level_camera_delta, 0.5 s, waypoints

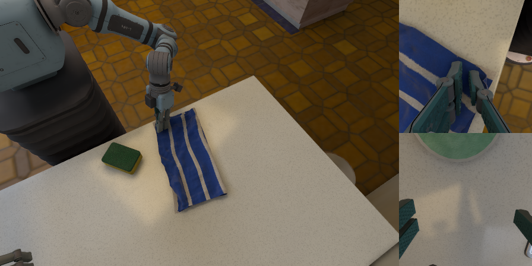R -453 600 -36, 0 100 0, -85 0 -52, 120. L -144 677 418, -11 95 -29, -70 13 70, 9. Camera 678, -1 87 49, 100 1 0

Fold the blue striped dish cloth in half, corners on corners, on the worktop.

R500500500500500500501 L495500503501485504521
